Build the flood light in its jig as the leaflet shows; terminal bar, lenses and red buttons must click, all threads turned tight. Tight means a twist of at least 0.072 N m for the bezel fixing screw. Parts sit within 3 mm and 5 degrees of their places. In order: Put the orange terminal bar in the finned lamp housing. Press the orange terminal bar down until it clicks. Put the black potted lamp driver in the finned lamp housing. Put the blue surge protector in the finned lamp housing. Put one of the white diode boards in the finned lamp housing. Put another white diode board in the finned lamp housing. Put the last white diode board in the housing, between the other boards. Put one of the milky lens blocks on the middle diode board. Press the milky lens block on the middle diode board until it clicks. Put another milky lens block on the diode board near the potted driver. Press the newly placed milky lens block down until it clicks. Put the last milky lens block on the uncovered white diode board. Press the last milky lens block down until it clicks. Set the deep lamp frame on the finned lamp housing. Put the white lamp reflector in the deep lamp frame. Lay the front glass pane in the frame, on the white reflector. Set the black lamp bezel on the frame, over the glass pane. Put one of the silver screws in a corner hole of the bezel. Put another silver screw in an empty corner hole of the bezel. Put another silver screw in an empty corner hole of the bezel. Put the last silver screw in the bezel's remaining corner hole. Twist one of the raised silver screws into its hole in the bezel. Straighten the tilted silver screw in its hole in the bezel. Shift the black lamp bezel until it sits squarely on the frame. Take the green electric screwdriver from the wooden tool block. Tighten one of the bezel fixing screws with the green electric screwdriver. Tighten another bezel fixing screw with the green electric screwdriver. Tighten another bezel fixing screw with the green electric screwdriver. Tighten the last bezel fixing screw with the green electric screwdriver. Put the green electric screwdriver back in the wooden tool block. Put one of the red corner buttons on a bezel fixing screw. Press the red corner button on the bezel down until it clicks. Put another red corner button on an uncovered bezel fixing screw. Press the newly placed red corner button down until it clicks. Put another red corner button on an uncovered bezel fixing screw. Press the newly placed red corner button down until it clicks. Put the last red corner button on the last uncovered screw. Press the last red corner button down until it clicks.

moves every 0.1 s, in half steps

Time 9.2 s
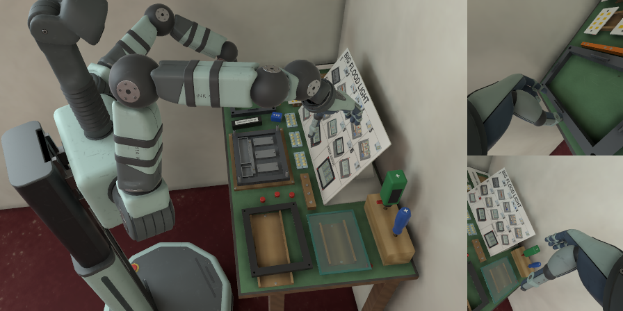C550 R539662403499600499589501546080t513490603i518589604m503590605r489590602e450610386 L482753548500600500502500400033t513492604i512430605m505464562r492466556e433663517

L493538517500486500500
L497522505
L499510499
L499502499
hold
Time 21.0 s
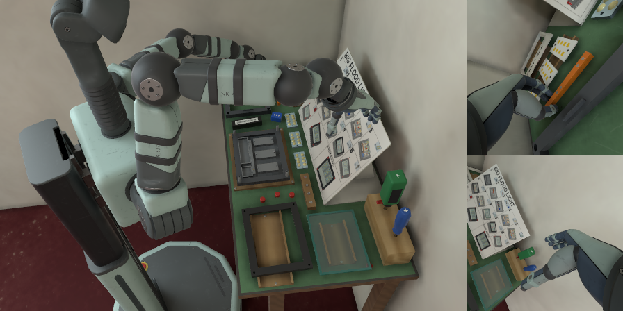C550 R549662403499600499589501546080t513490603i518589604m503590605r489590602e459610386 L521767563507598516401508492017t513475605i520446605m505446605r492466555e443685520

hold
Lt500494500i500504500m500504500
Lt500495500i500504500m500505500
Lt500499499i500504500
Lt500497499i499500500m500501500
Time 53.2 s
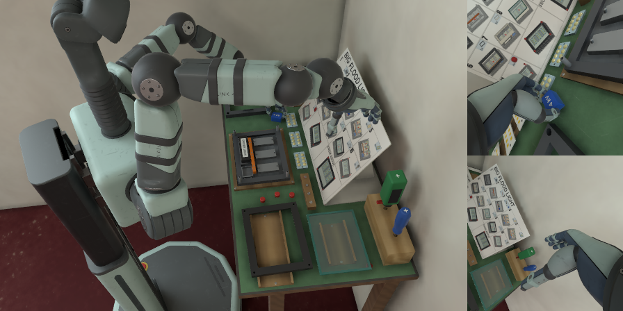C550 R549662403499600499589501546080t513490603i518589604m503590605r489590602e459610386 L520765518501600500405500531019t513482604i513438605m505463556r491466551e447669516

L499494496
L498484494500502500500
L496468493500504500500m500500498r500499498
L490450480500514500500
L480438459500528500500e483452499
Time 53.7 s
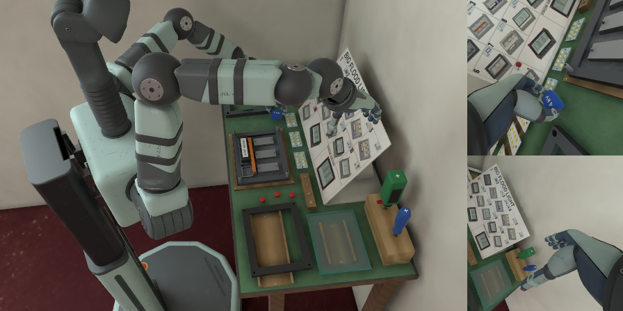C550 R549662403499600499589501546080t513490603i518589604m503590605r489590602e459610386 L520761517501600500406500533019t513482604i513438605m505463554r491466548e446664516

L468432434500542500500
L461434414500550500500m500499499r500499499
L455446401500554500500
L451458394500554500500
L450474392500554500500
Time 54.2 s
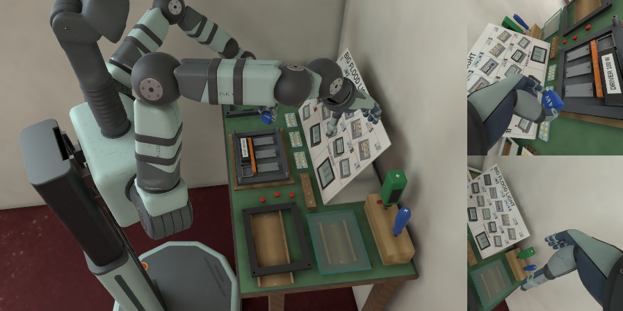C550 R549662403499600499589501546080t513490603i518589604m503590605r489590602e459610386 L511746497501600500426501568019t513482604i513438605m505462553r491464547e443648512

L448490391499554501500
L450510389499554501500
L450526392500554500500
L454536399500552500500
L457538410499546501500e543522464
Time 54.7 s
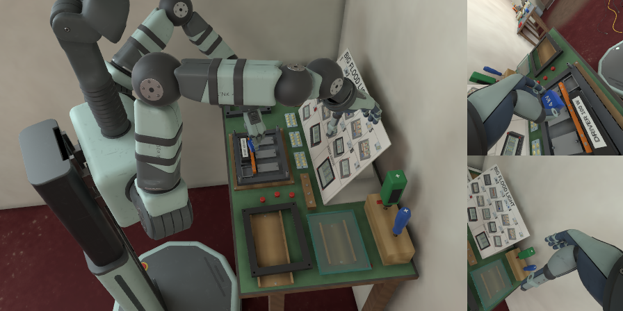C550 R549662403499600499589501546080t513490603i518589604m503590605r489590602e459610386 L498748469501600500466500594019t513482604i513438605m505462553r491464547e451645501

L465534427499536501500e537524470
L473528449500526500500e528520475
L485520468500516500500
L492516485500508500500
L497510497
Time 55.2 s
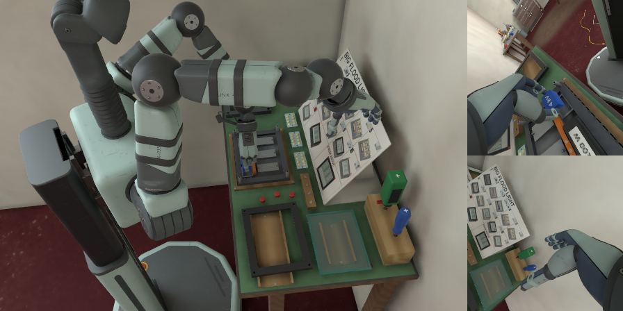C550 R549662403499600499589501546080t513490603i518589604m503590605r489590602e459610386 L491755455500600500492500600019t513482604i513438605m505462553r491464547e457650496

hold
L499500501
hold
hold
Lt502490498
hold
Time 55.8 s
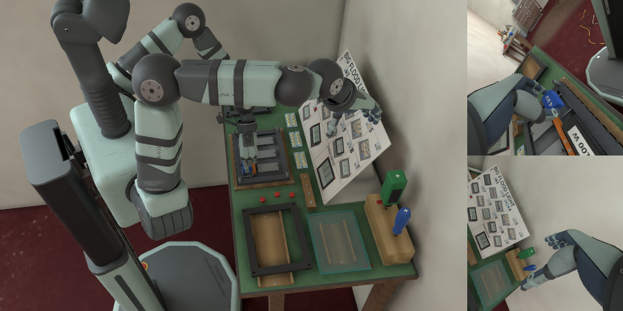C550 R549662403499600499589501546080t513490603i518589604m503590605r489590602e459610386 L492757455500600500492500600019t513482604i513438605m505462553r491464547e458650496

hold
L499508501500498500500
L498518504503496500500
L498516504
L499508501
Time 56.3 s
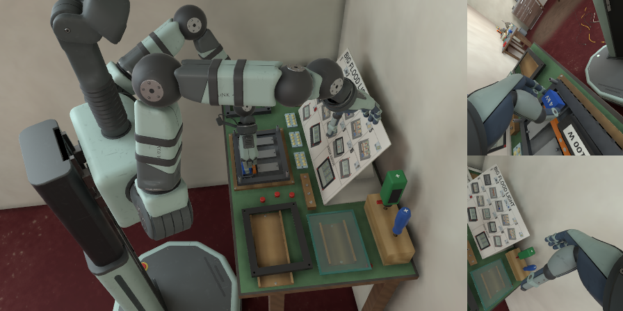C550 R549662403499600499589501546080t513490603i518589604m503590605r489590602e459610386 L492759456500600501490499600019t514482604i513438605m505462553r491464547e459652496

hold
hold
hold
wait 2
L499500499499502499500
L499502499497506497500
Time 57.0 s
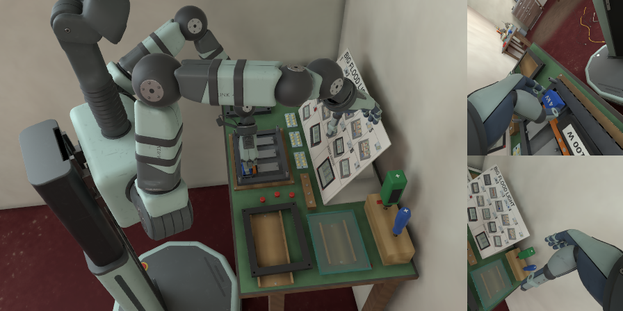C550 R549662403499600499589501546080t513490603i518589604m503590605r489590602e459610386 L492760455501600501491499600019t514482604i513438605m505462553r491464547e459652496

L499504499
L499506499
L499506499
L499506499
L499506499
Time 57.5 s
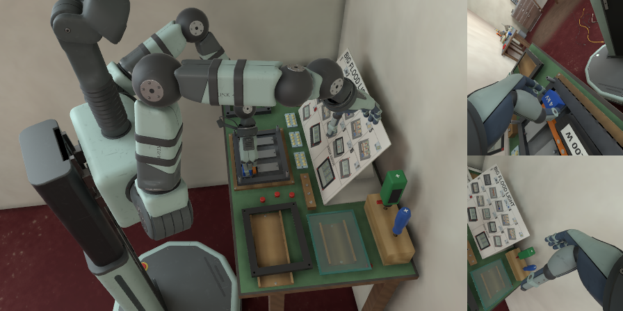C550 R549662403499600499589501546080t513490603i518589604m503590605r489590602e459610386 L492762455501600500493500600019t514482604i513438605m505462553r491464547e459654496

L497506500
L497504500
L497502500
Lt500490498
L499500499
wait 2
Lt500495499i501505499
Lt501500500i500500501
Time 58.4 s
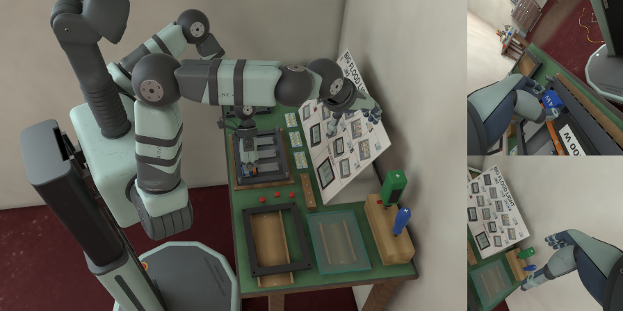C550 R549662403499600499589501546080t513490603i518589604m503590605r489590602e459610386 L492763455501600500493500600020t514483604i513438605m505462553r491464547e460655496

L497498500t500501500i500499500
hold
Lt500501500i500499499
Lt500501500i500499500
Lt500504500i500496500
Li500497500
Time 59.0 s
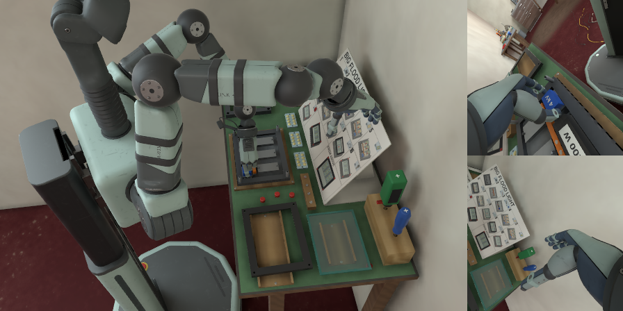C550 R549662403499600499589501546080t513490603i518589604m503590605r489590602e459610386 L492762455501600500493500600023t514484605i513436605m505462553r491464547e460655496

Lm500501504r500501503
Lt499502500m500500505r500501504
Lm500500505r500501504
L500498500m500501504r500501504
L500496500m500501503
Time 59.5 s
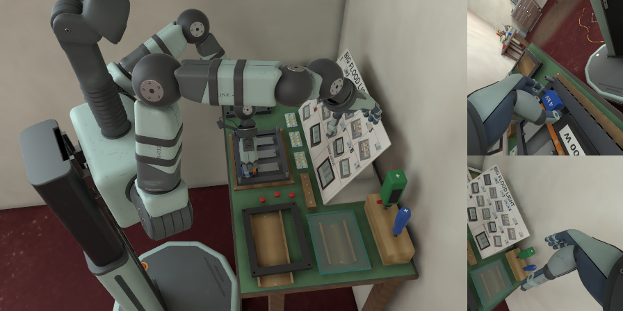C550 R549662403499600499589501546080t513490603i518589604m503590605r489590602e459610386 L492762455501600500493500600028t513488605i513433605m505463558r492466551e460655496

L499494499
L497490500m500500501r500500502
L497486500m500500502
L497480500r500500502
L499474499
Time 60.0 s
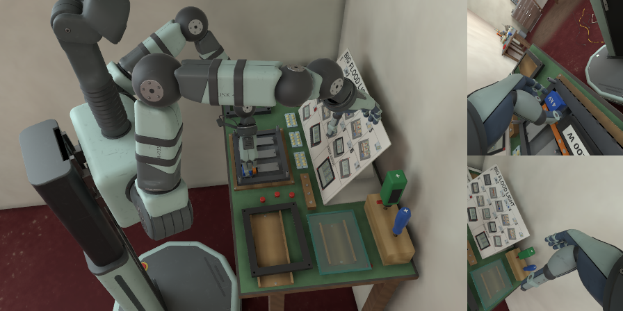C550 R549662403499600499589501546080t513490603i518589604m503590605r489590602e459610386 L492760455501600500493500600028t513488605i513433605m505464561r492466554e459653496

L492470499m500500501
L477468499
L456474496
L434484495
L415494492
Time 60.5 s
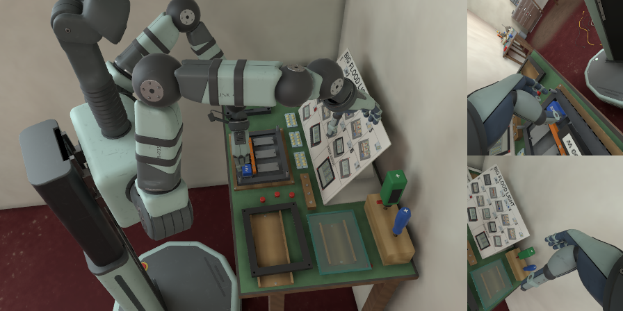C550 R549662403499600499589501546080t513490603i518589604m503590605r489590602e459610386 L484753455502600500493500600028t513488605i513433605m505464562r492466555e454645496

L408502493
L408506493
L411506493
L422510494
L441516494
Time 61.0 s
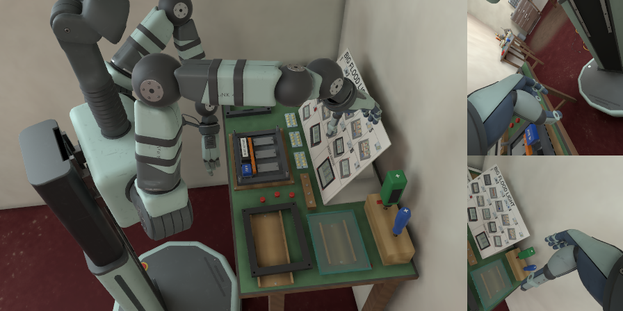C550 R549662403499600499589501546080t513490603i518589604m503590605r489590602e459610386 L461755453502600500493500600028t513488605i513433605m505464562r492466555e450643500

L462516496
hold
hold
hold
hold
B501503497
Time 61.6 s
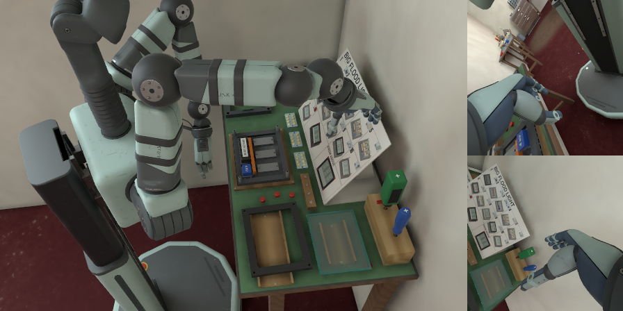C550 R549662403499600499589501546080t513490603i518589604m503590605r489590602e459610386 L457757453501600500493500600028t513488605i513433605m505464562r492466555e450645501

B504513487
B508528473
L497500505 B512542459
B516552450
B518557445
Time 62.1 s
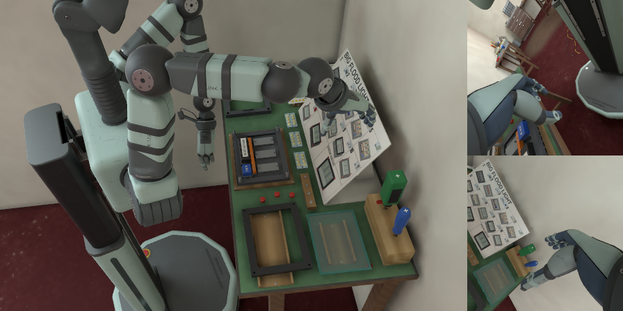C550 R545662403499600499593501536080t513490603i518589604m503590605r489590602e454610397 L459757463501600500504500600028t513488605i513433605m505464562r492466555e457645513

B518557444
B517553447
B515545455
B511534466
B506519481
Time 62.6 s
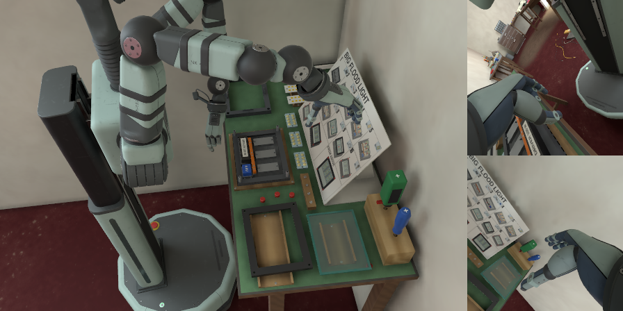C550 R540662407499600499598501520080t513490603i518589604m503590605r489590602e449610416 L465757480501600499520500598028t513488605i513433605m505464562r492466555e472645529

hold
hold
hold
hold
hold
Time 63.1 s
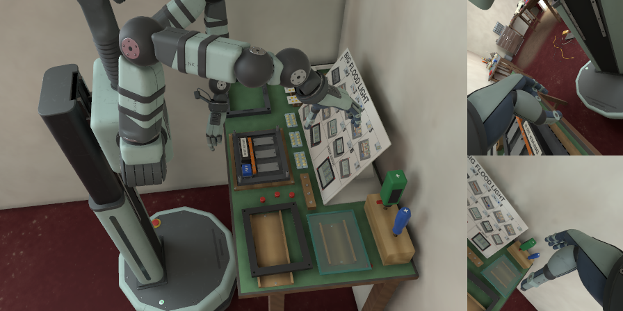C550 R539662406499600500598501518080t513490603i518589604m503590605r489590602e449610417 L465757480501600500522500598028t513488605i513433605m505464562r492466555e473645529

hold
hold
hold
hold
Li500499500
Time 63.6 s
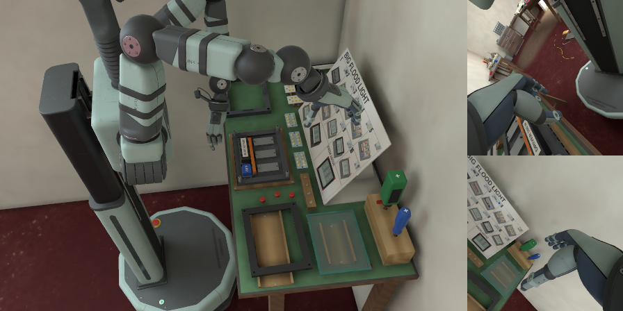C550 R539662407499600500598501518080t513490603i518589604m503590605r489590602e449610417 L465757481501600500522500598028t513488605i513433605m505464562r492466555e473645530

Lt500505501i500494501
Lt500512501i500486501
Lt500518499i500482499
Lt500517498i500485498
hold
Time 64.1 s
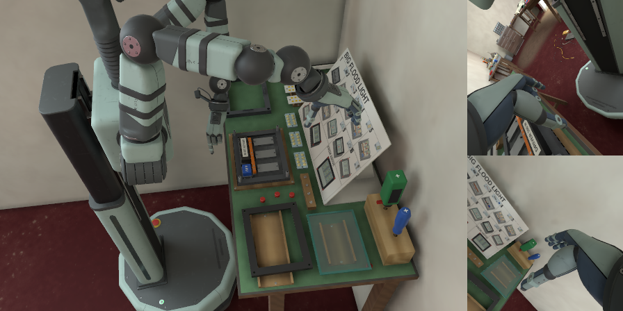C550 R539662407499600500598501518080t513490603i518589604m503590605r489590602e449610417 L465757481501600500522500598053t513505605i513415605m505464562r492466555e473645530

hold
hold
hold
L509496513500486500500t500497501i500503501
L521492530500470500500t500494501i500506501
L534490545500454503500t500492500i500509499
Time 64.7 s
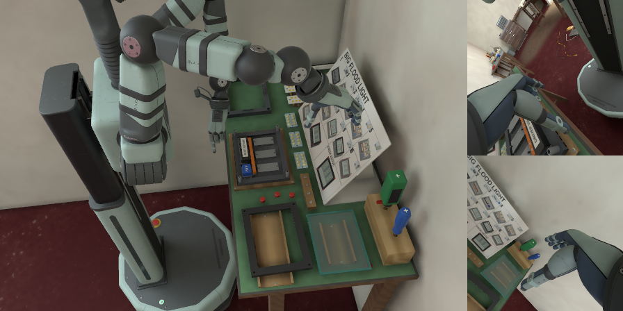C550 R540662407499600500598501518080t513490603i518589604m503590605r489590602e449610417 L468756484501600500512500599056t513508604i513414605m505464562r492466555e471644533

L542490556500442503500t500490495i500510494
L547492562500434503500t500489489i500510489
L550492565500432503500t500490487i500507489
L551494567500432503500t500496493i500503494
L553492565499432501500t500497495i500502496
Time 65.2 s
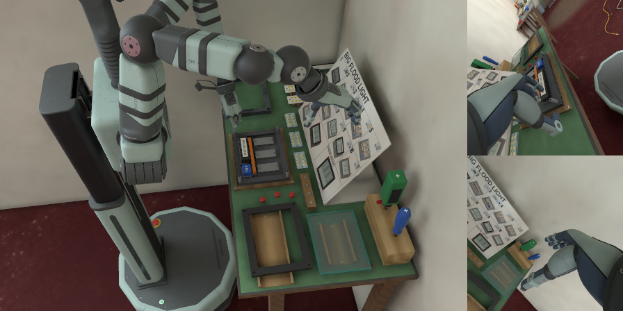C550 R539662407499600500598501518080t513490603i518589604m503590605r489590602e449610417 L480754500498600499457500590034t513492593i513429593m505464562r492466555e461643547

L551492564499430501500t500494499i501506499m500500499
L550492565499430501500t500499499i500501499m500500501
L550494565499430501500
L550494565497432500500m500500501
L550496565497432500500
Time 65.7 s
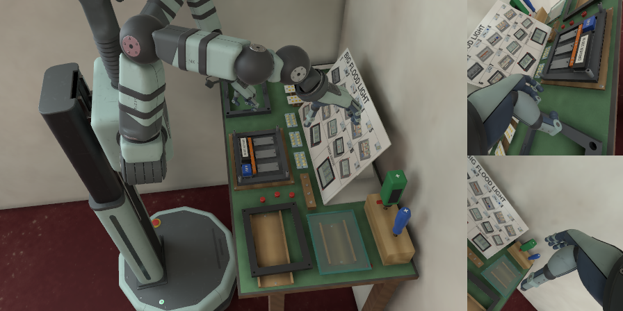C550 R539662407499600500598501518080t513490603i518589604m503590605r489590602e449610417 L492753515498600495415501553031t513490591i513431592m505464563r492466555e454642553

L551498567497430500500
L550500565497430500500
L549502564497430500500
L549504564497430500500
L551506564497430497500
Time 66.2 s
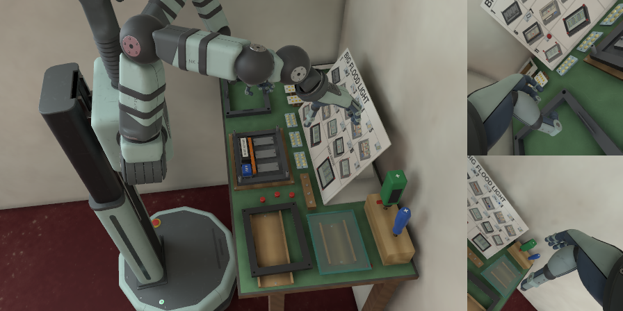C550 R539662407499600499598501518080t513490603i518589604m503590605r489590602e449610417 L507753534503600492401502487031t513491591i513431592m505464563r492466555e457641550

L550508565497430497500e537512472
L550508565497430497500e540518470
L549508564497430497500e543524467
L549510564499430496500e546532467
L549510564499430496500e546540470
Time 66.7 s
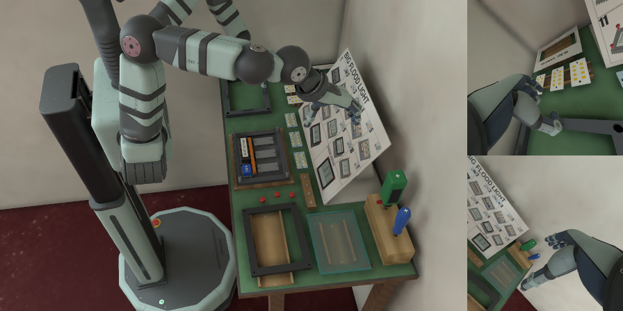C550 R539662407499600499598501518080t513490603i518589604m503590605r489590602e449610417 L519755550510599493423503437031t513491591i513430592m505464563r492466555e467646542

L549510564500428497500e546550473
L549510564500428497500e544558474
L547512562499430496500e544566471
L545516557500436494500e540572470
L538518549502446496500
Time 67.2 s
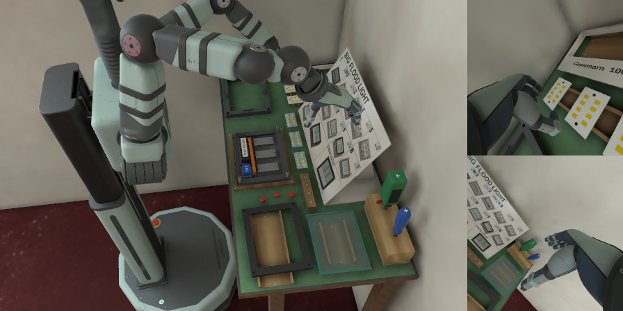C550 R540662407499600499598501518080t513490603i518589604m503590605r489590602e449610417 L534759568516599500480503402031t513491591i513430592m505464563r492466555e478661536

L528522534500460497500
L516522521501476499500
L505518509501490499500
L500512503
L499506501
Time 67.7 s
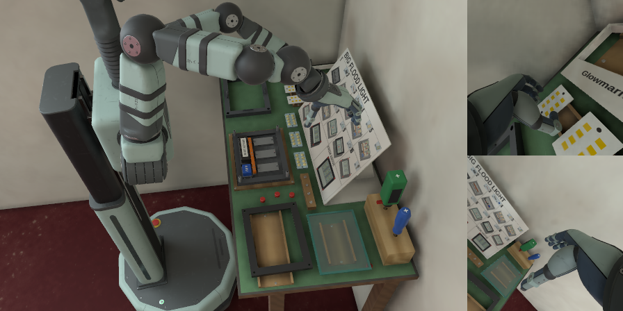C550 R540662407499600500598501518080t513490603i518589604m503590605r489590602e448610417 L538764574516599503501503400031t513491591i513430592m505464563r492466555e482673532

hold
hold
L499498499
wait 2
L499504499500498500500
L499510499499498499500
